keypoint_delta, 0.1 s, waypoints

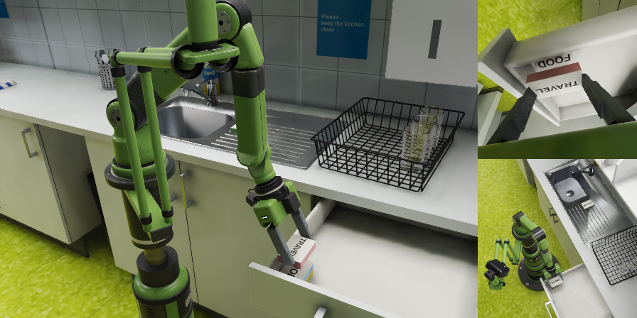R 96 605 739, 37 90 -23, 53 0 85, 82. Camera 1408, -3 45 89, 100 6 0

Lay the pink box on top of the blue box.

R496543503503500505496500495
